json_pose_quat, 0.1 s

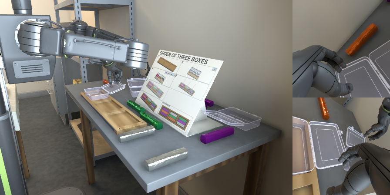R 418 46 97, 4 -5 -100, 73 68 0, 54, tips 12 6 105, 20 73 105, 5 72 105, -8 34 55, -18 33 49. L 663 175 96, -1 -2 -100, -98 18 1, 32, tips 13 -17 104, 20 -62 105, 5 -62 105, -8 -34 55, -18 -33 50. Base. Camera 15 -992 391, 47 82 -32, 87 -50 -1
{"right": {"position": [0.418, 0.046, 0.097], "rotation": [0.026, 0.397, 0.917, -0.014], "gripper": 0.054, "thumb": [0.012, 0.006, 0.105], "index": [0.020, 0.073, 0.105], "middle": [0.005, 0.072, 0.105], "ring": [-0.008, 0.034, 0.055], "little": [-0.018, 0.033, 0.049]}, "left": {"position": [0.663, 0.175, 0.096], "rotation": [0.009, 0.639, -0.769, 0.003], "gripper": 0.032, "thumb": [0.013, -0.017, 0.104], "index": [0.020, -0.062, 0.105], "middle": [0.005, -0.062, 0.105], "ring": [-0.008, -0.034, 0.055], "little": [-0.018, -0.033, 0.050]}, "base": [0.000, 0.000, 0.000]}

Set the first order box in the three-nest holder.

{"right": {"position": [0.442, -0.038, 0.096], "rotation": [0.011, 0.557, 0.830, -0.013], "thumb": [0.013, 0.005, 0.104], "little": [-0.018, 0.033, 0.050]}, "left": {"position": [0.680, 0.102, 0.084], "rotation": [0.001, 0.609, -0.793, 0.000], "middle": [0.005, -0.061, 0.105], "ring": [-0.009, -0.034, 0.056], "little": [-0.018, -0.033, 0.051]}}
